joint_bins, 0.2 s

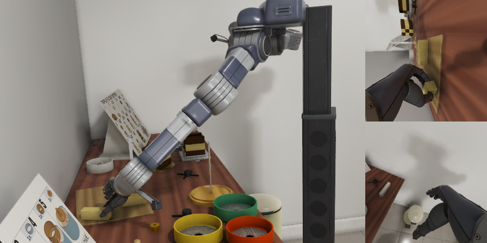R joints 97 93 -72 133 67 -106 104, 319 -404 347, 12 5 -99, 29 -96 -1, 96, tips 15 -12 123, 21 106 124, 4 106 125, -13 107 122, -28 104 102. L joints 77 66 -124 34 -6 59 2, 475 540 31, 70 15 -70, -21 98 0, 26, tips 15 -25 124, 24 -66 125, 7 -66 126, -10 -40 65, -21 -39 58. Torso joints 669. Base. Camera -161 1474 515, 36 -91 -20, -93 -35 -7

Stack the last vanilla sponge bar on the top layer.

128 128 128 128 128 128 128 255 128 128 128 128 128 128 128 128 128 128 128 128 128 128 128 132 133 127 138 127 123 131 24 128 126 127 127 129 127 128 129 127 128 128 127 128 128 128 128 128 128 128
